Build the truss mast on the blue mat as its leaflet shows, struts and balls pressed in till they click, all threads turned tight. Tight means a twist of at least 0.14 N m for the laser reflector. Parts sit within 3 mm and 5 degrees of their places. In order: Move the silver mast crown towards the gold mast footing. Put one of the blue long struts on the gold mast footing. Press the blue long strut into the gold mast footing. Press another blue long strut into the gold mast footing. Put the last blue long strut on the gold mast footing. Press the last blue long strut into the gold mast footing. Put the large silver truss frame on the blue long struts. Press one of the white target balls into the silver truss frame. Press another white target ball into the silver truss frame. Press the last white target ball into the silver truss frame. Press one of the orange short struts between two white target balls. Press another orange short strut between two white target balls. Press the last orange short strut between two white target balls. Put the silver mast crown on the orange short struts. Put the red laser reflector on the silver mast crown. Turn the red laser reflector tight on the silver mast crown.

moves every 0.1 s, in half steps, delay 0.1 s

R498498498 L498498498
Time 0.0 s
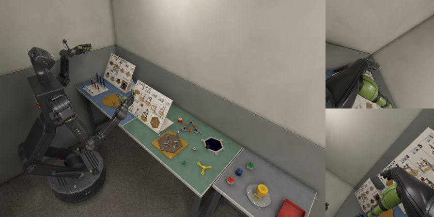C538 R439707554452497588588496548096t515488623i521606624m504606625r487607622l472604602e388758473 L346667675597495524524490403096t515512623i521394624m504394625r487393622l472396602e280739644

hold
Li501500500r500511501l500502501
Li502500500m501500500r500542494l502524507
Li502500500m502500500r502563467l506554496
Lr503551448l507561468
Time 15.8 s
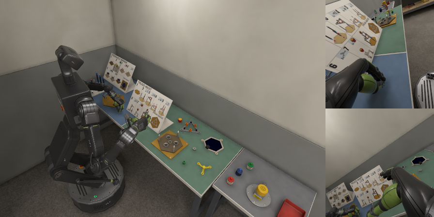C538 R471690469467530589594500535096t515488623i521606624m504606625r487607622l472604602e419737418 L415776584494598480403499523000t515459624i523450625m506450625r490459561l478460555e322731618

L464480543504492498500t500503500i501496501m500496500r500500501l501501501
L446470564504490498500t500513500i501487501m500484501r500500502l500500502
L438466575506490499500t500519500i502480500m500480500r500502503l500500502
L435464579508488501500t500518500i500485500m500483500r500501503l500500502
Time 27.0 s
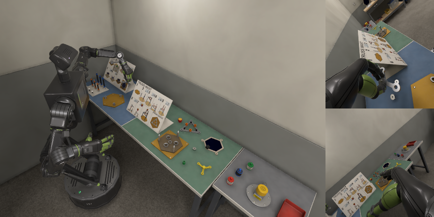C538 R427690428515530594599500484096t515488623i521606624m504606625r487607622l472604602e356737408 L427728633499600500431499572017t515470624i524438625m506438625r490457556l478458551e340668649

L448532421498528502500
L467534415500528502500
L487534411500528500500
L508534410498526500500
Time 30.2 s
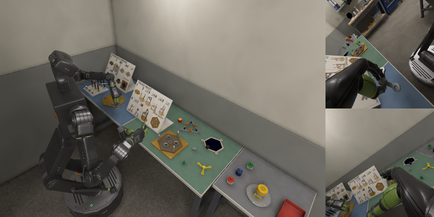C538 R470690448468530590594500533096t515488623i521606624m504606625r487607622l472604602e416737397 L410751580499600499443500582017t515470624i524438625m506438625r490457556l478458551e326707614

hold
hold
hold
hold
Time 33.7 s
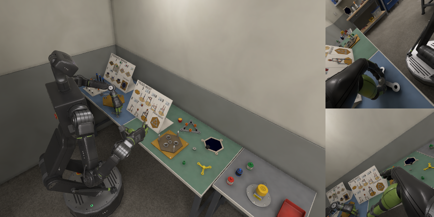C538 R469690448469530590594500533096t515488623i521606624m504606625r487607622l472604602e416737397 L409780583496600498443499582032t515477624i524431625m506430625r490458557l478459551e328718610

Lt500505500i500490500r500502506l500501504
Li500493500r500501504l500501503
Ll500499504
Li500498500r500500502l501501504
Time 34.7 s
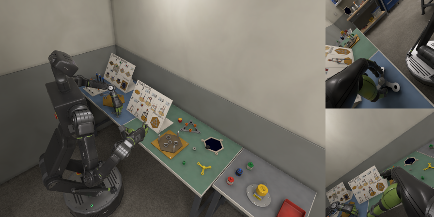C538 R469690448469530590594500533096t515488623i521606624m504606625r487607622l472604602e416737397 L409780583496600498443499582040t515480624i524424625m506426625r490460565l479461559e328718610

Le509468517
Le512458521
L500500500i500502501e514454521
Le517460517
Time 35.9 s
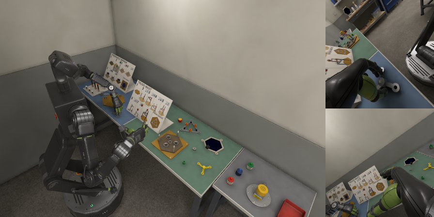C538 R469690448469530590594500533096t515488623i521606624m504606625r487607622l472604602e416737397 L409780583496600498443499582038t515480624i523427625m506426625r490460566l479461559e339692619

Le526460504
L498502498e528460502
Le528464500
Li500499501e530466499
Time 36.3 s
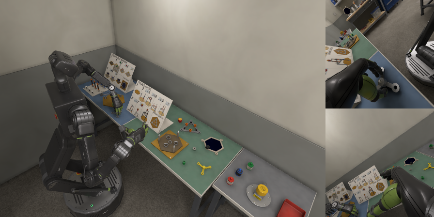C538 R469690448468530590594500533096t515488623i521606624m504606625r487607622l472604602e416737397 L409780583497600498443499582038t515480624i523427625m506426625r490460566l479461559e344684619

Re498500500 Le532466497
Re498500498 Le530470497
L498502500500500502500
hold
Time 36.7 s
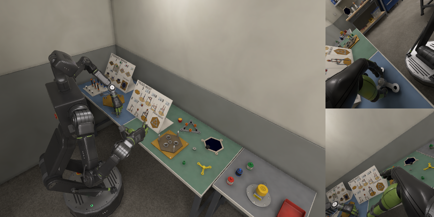C538 R469690448468530590594500533096t515488623i521606624m504606625r487607622l472604602e416737397 L410779583496600498443499582038t515480624i523427625m506426625r490460566l479461559e349678618

Li501498500
L498502500500500500500
hold
L496492498t500495500i500504500m500505500
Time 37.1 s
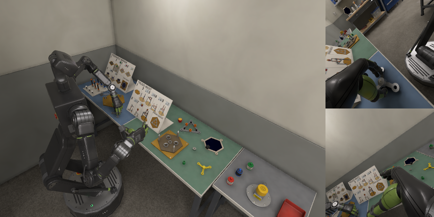C538 R469690448468530590594500533096t515488623i521606624m504606625r487607622l472604602e416737397 L409779584496600498443499582039t515480624i524426625m506426625r490460566l479461559e349678618

L496468498
L494448505500496500500i500505500e461480505
L480442520498484504500t500496499i500501500m500502499e431486506
L463448537495468508500t500499500i500501500m500501500e409492504
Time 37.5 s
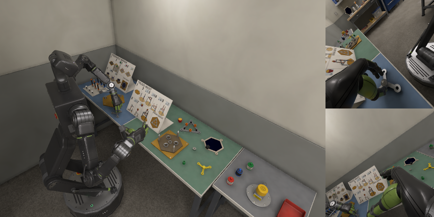C538 R469690448468530590594501533096t515488623i521606624m504606625r487607622l472604602e416737397 L407770586494600496436499577028t515474624i524431625m506432625r490460566l479461559e341675619

L447456552491454509500t500497500i500501500m500502500e390506497
L441462561489446509500t500494499i499503499m500503499r500500498l500499498e372516489
L435468561489442509500t500501500i500501500m500499500r500500501l500500501e369530477
L439464563489442507500i500499500m500499500r500500501l500500501e380522468
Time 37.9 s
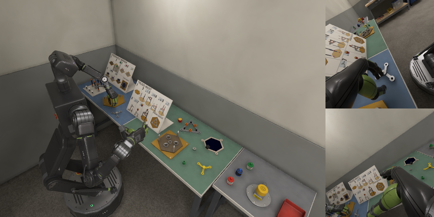C538 R469690448469530590594500533096t515488623i521606624m504606625r487607622l472604602e416736397 L394761598492599486411499545024t515472624i524433625m506433625r490460566l479461559e315678617

L437470563485442507500m500498501r500500501e391522459
L436464565485442507500
L437464563486442505500
L437466563486442503500
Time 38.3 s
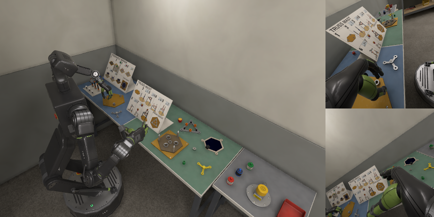C538 R469690448469530590594500533096t515488623i521606624m504606625r487607622l472604602e416737397 L380754611499596472400499503028t515475624i524431625m506431625r490460566l479461560e293683607

L437468563486442501500
L435468561486442499500
L435466561486442497500
L435466561486444495500
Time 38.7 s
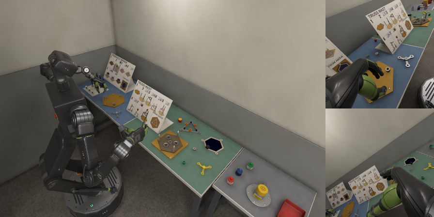C538 R469690448469530590594500533096t515488623i521606624m504606625r487607622l472604602e416737397 L366747624515593465408499460028t515475624i524431625m506431625r490460566l479461560e278686594

L437468559486444495500
L437468559487442493500
L437468559489442491500
L437470561491442489500
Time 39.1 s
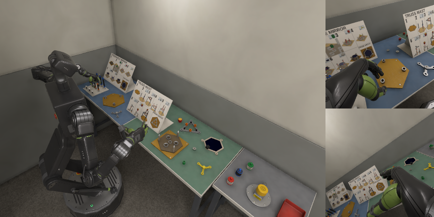C538 R469690448469530590594500533096t515488623i521606624m504606625r487607622l472604602e416737397 L354741635533588466429499429028t515475624i524431625m506431625r490460566l479461560e269687582

L439472563491442489500
L444480568491442487500
L454490574493442487500
L463500579495442486500
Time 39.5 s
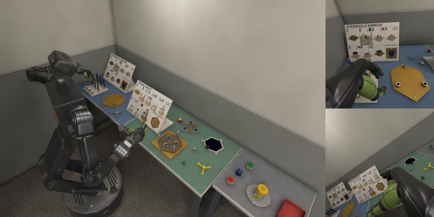C538 R469690448469530590594500533096t515488623i521606624m504606625r487607622l472604602e416737397 L342736650553583480466499406028t515475624i524431625m506431625r490460566l479461560e266685577

L473512582497442486500
L482520577499444488500
L493522564501454490500e517468532
L500522550501464490500
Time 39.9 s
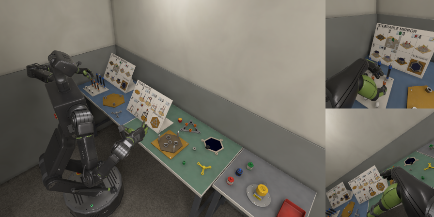C538 R469690448469530590594500533096t515488623i521606624m504606625r487607622l472604602e416737397 L337740668565576505508500400028t515475624i524431625m506431625r490460566l479461560e268679581

L502520544501468492500
L500520546503466492500
L499520554505460490500e513568513
L501520560505456488500e520564520
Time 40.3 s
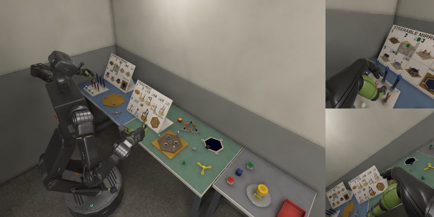C538 R469689448469530590594500533096t515488623i521606624m504606625r487607622l472604602e416737397 L337744677566572520529500404028t515475624i524431625m506431625r490460566l479461560e271686586

L499518558505458490500
L500518550507464493500
L501508532504476494500
hold
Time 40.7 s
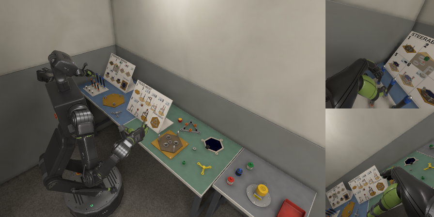C538 R469690448469530590594500533096t515488623i521606624m504606625r487607622l472604602e416737397 L337748688563567539552501414028t515475624i524431625m506431625r490460566l479461560e276695590

hold
hold
hold
hold
L504500498
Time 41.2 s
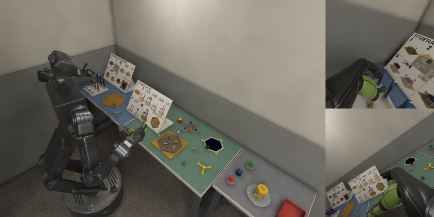C538 R469690448469530590594500533096t515488623i521606624m504606625r487607622l472604602e416737397 L337748688563567539552501415028t515475624i524431625m506431625r490460566l479461560e276695590

hold
hold
hold
L502498500e500512496
Le501530490
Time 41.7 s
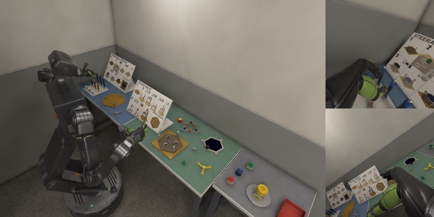C538 R469690448469530590594500533096t515488623i521606624m504606625r487607622l472604602e416737397 L337748688563567539552501415028t515475624i524431625m506431625r490460566l479461560e277696590

L500496500e501546484
L498498500e504554480
L498498500e508556481
L500498500e514558481
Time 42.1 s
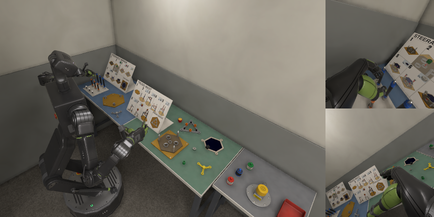C538 R469690448469530590594500533096t515488623i521606624m504606625r487607622l472604602e416737397 L337748688563567539552500415028t515475624i524431625m506431625r490460566l479461560e277707586

L500496500502500502500e518560481
L500496500e524562482
L498498500e530564482
Le536564483
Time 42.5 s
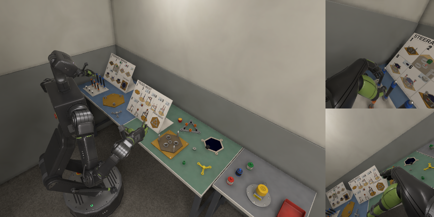C538 R469690448469530590594500533096t515488623i521606624m504606625r487607622l472604602e416737397 L337748688563567539552501415028t515475624i524431625m506431625r490460566l479461560e282720582

L498498500500498500500e541564485
Le547560488
Le535538493
hold
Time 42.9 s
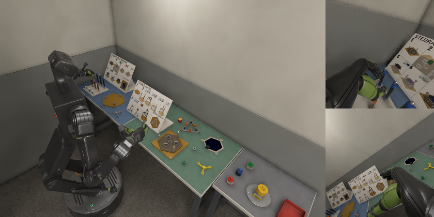C538 R469690448469530590594500533096t515488623i521606624m504606625r487607622l472604602e416737397 L337748688563567539552501415028t515475624i524431625m506431625r490460566l479461560e291732580

hold
hold
L512504503e498494506
L524510504500500498500e495486512
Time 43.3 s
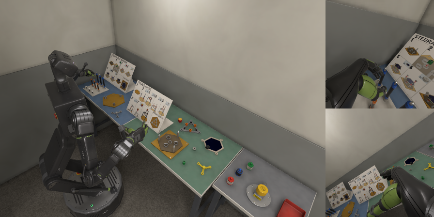C538 R469690448469530590594500533096t515488623i521606624m504606625r487607622l472604602e416737397 L338749688563567539553501415028t515475624i524431625m506431625r490460566l479461560e291731580

L530514505e493482513
L530516505498500498500e495482516
L528518506e497482518
L527520510e504488518
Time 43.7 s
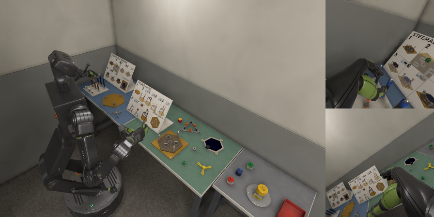C538 R469690448469530590594500533096t515488623i521606624m504606625r487607622l472604602e416737397 L343752689564567539553500415028t515475624i524431625m506431625r490460566l479461560e290728583

L523520514e525514510
L521520514e546538502
L515514507e536532497
hold
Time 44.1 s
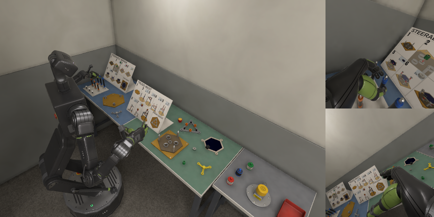C538 R469690448469530590594500533096t515488623i521606624m504606625r487607622l472604602e416737397 L349757692564567539552499415028t515475624i524431625m506431625r490460566l479461560e296732585

hold
hold
hold
Lt500495500i500504500m500505500
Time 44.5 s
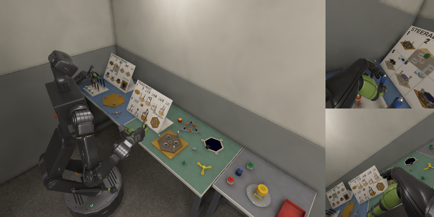C538 R469690448469530590594500533096t515488623i521606624m504606625r487607622l472604602e416737397 L349757692564567539552500415028t515475624i524431625m506431625r490460566l479461560e297733585

hold
Li500504500m500505500
Lt500496500i500504500m500505500
Li500504500m500505500
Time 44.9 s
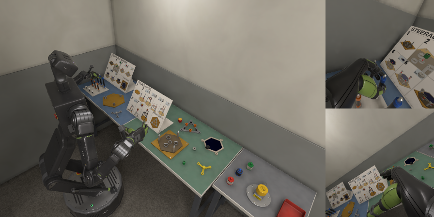C538 R469690448469530590594500533096t515488623i521606624m504606625r487607622l472604602e416737397 L349757692564567539552500415018t515469624i524436625m506438626r490460566l479461560e297733585

Lt500497500i500504500m500505500
Lt500496500i500504500m500506500
Li500504500m500506500
Lt500501500i500504500m500501499
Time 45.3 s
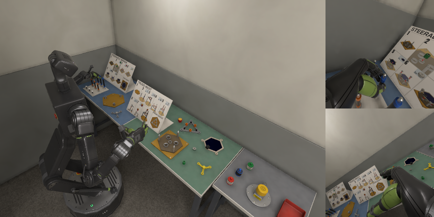C538 R469690448469530590594500533096t515488623i521606624m504606625r487607622l472604602e416737397 L349757692564567539552500415010t515468625i524441625m506443626r490460566l479461560e297733585

Lt500498500i500501500m500502499
Lt500492498i499501499m500504498r500500499l500500498
Lt501489497i499501499r500500497l501500497
L500496500i499503499m500505498
